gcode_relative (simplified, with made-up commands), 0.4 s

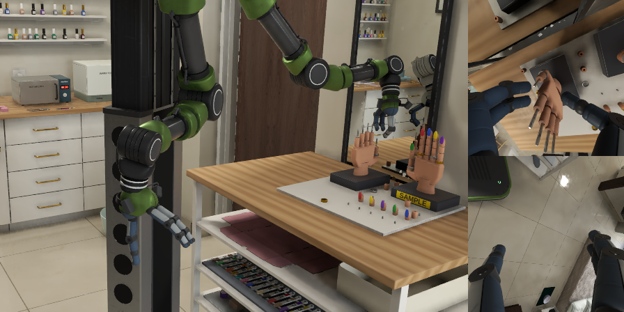R 142 -371 102, 50 0 -87, 87 0 50, 126, tips 0 -75 146, 12 74 147, -12 74 147. L 458 663 191, -13 17 -98, 47 -86 -21, 41, tips 0 30 129, 12 -28 130, -12 -28 130. Base. Camera 708 -1375 637, -36 89 -27, 92 38 4

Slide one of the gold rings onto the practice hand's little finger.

T1 G91 G1 X0.2 Y-0.3 Z-0.2
T2 G91 G1 X30.4 Y-83.4 Z5.3 A2.6 B0.9 C-2.8 S40.8
